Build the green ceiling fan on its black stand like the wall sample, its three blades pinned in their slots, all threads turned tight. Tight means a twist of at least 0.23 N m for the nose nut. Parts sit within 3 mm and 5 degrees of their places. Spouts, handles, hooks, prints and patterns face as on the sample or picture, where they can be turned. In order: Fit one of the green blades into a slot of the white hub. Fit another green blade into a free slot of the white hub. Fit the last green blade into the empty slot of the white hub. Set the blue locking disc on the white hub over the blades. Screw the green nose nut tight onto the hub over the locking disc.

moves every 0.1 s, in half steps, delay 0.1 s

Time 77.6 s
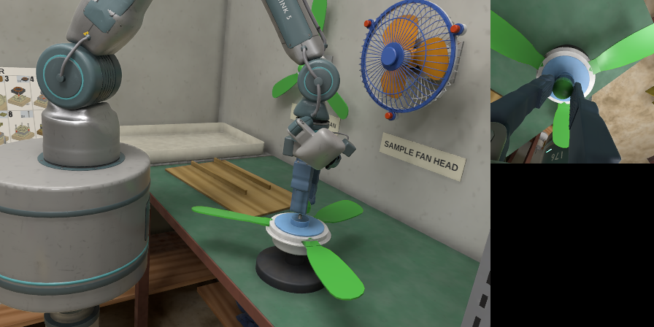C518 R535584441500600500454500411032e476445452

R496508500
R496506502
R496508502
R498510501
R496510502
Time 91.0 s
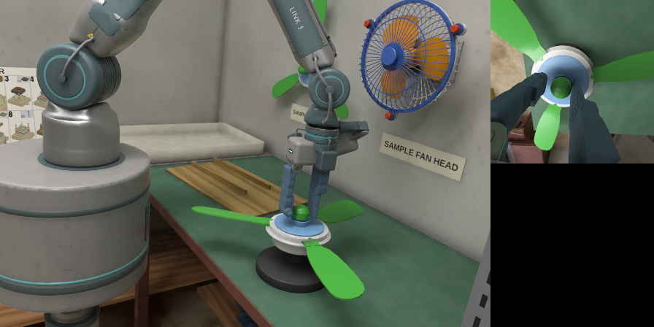C518 R541587446500600500587500549043e481448455

R483498513500380503500
R479498510500380503500
R479496507500380500500
R478496502500380500500
R480496497500380500500
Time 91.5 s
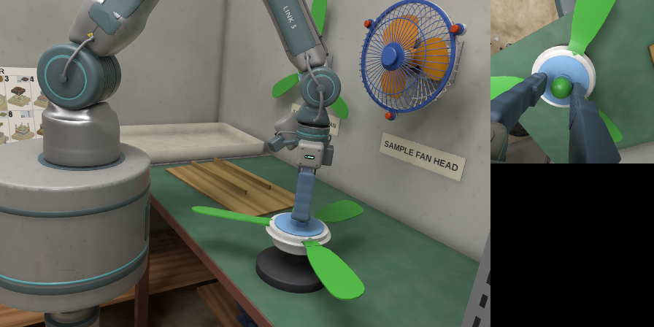C518 R537587449501600500496500600043e478446456

R479498493500380502500
R480498490499380502500
R485498487500380500500
R488498484500380500500
R492498482500380500500
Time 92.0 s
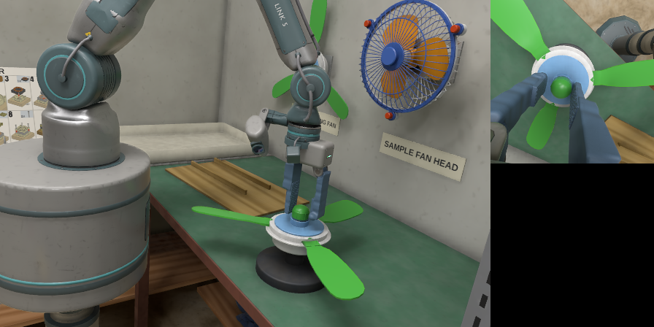C518 R533587446500600501409500542043e477445454

R496498482498378501500
R500496482498378500500
R506496485500380500500
R509498486500384500500
R508498491500404500500
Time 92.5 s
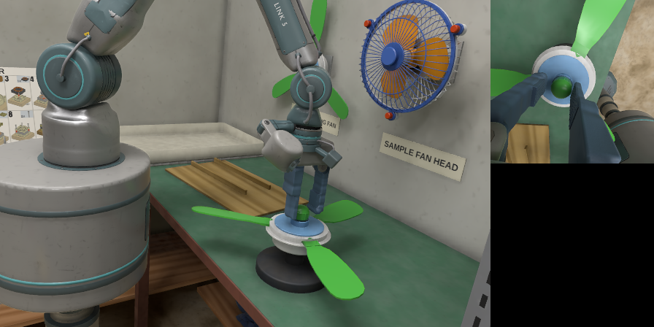C518 R534587441499600501421500438043e478446452

R507498496499430499484
R503496500499464498500
R499496503499488498500
R499496503
R498496501502500499500
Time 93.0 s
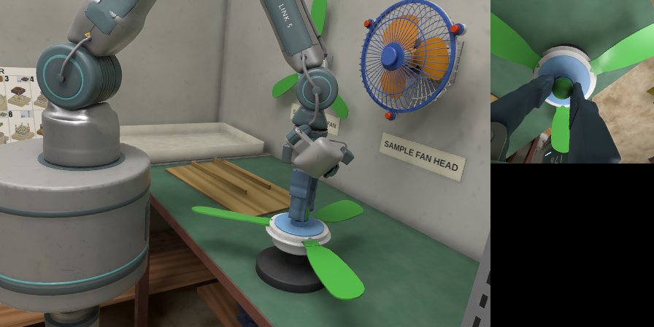C518 R535587440500600500454499411033e478446452

R498496501502500499494
hold
hold
R496496504502524499500
R492496506501554497500
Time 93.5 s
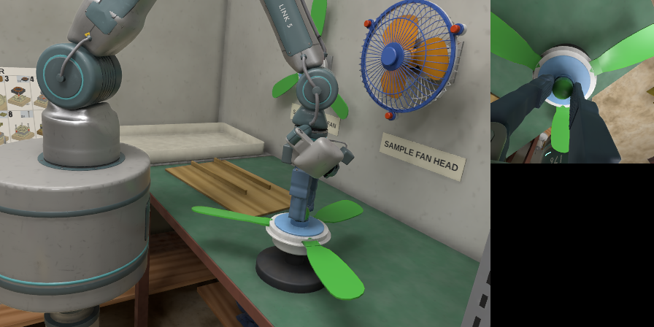C518 R535587440499600500449500414032e478446452

R490496510501584497500
R490496513502606499500
R492496517501618499500
R494496517501620498500
R498496518503620499500
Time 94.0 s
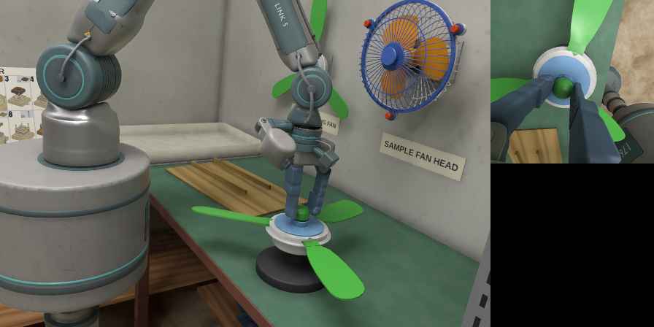C518 R533587444500600499400500490032e477445454

R502496518502620498500
R506496515502620498500
R509496514501620497500
R512496512501620497500
R514496509500620497500
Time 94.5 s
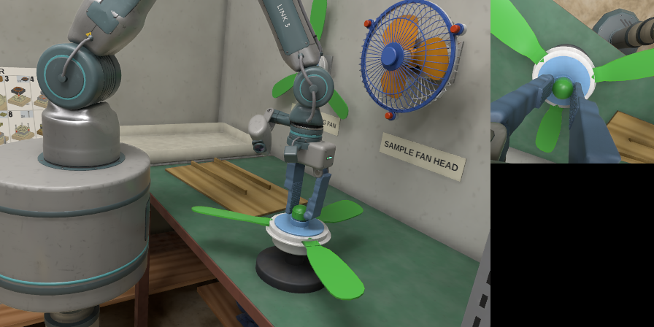C518 R535587447499600500437499577032e478446455

R514496504499620497500
R514496501499620497500
R514496498498620498500
R514496495498620498500
R512496490498620499500
